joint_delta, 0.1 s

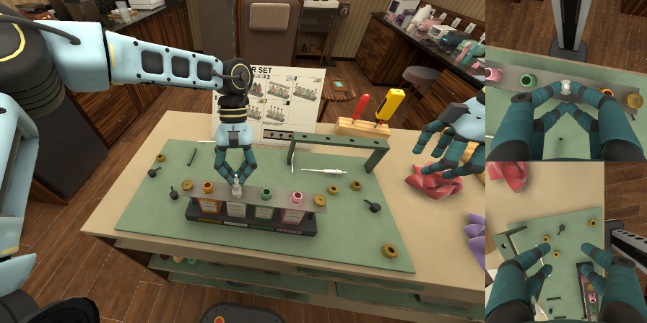R joints 135 68 -119 101 -72 100 41, 442 -351 257, 0 0 -100, -99 17 0, 43, tips 19 -30 131, 19 29 131, -19 30 131, -19 -30 131. L joints 123 18 -127 87 -31 83 146, 406 61 181, -45 -9 -89, -17 99 -1, 7, tips 19 11 130, 19 -12 130, -19 -4 131, -19 6 130. Torso joints 697. Base. Camera 132 9 546, 66 9 -74, 13 -99 0

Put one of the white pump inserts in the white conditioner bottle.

R500500500500500500500501t500500500i500500500m500500500r500500500 L494500497502496492499493t500486494i500526485m500525483r500476485 B500500500
